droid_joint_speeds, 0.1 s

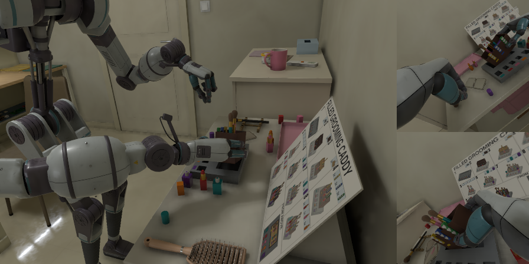R joints 39 43 -48 102 38 -12 78, 685 -50 103, 15 89 -42, 99 -14 6, 64, tips 21 16 153, 30 100 154, 5 100 154. L joints 8 36 -4 136 22 -68 20, 533 249 153, 22 -4 -97, -96 17 -23, 0, tips 21 -48 153, 25 -65 155, 9 -54 86. Torso joints 517. Base. Camera 864 -794 528, -31 84 -44, 95 31 -7

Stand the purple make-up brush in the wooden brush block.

[-0.02, 0.03, 0.10, 0.14, -0.01, -0.13, 0.03, 0.59, 0.000, 0.000, 0.000, 0.000, 0.000, 0.000, 0.000, 0.000, 0.000, -0.01, 0.00, 0.01, 0.01, 0.00, 0.00, 0.00, 1.00, 0.000, 0.000, 0.000, 0.000, 0.000, 0.000, 0.000, 0.000, 0.000, 0.000, 0.000, 0.000, 0.00]
